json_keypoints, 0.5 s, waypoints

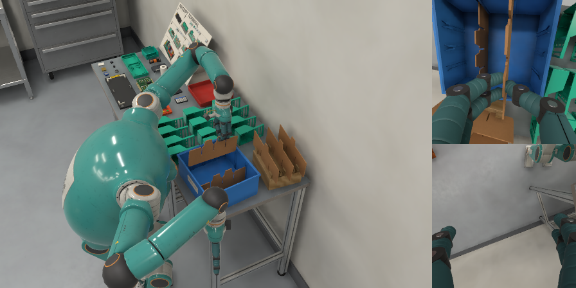R 299 -381 1042, -1 0 -100, 0 100 0, 126, tips 0 -75 146, 12 74 147, -12 74 147. L 367 148 1007, -4 -12 -99, -43 90 -9, 0, tips 0 7 144, 12 -6 146, -12 -6 146. Base. Camera 243 -1112 2201, 6 71 -70, 100 -8 0
{"right": {"points": [300.3, -381.6, 1162.3, 299.6, -454.2, 1042.0, 299.2, -308.1, 1042.6], "thumb": [0.0, -74.9, 145.6], "index": [11.5, 73.6, 146.7], "middle": [-11.5, 73.6, 146.7]}, "left": {"points": [371.5, 162.5, 1126.2, 362.3, 156.6, 1006.3, 371.0, 138.7, 1008.2], "thumb": [0.0, 7.5, 144.3], "index": [11.5, -6.2, 145.8], "middle": [-11.5, -6.2, 146.0]}, "base": [0.0, 0.0, 0.000]}

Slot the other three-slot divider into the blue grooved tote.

{"right": {"points": [300.2, -381.6, 1162.3, 299.5, -454.2, 1042.0, 299.1, -308.1, 1042.6]}, "left": {"points": [353.8, 154.3, 1071.1, 354.1, 152.3, 950.7, 362.6, 134.3, 952.7], "thumb": [0.0, -18.5, 128.0], "index": [11.5, 13.8, 135.0], "middle": [-11.5, 14.8, 135.0]}}
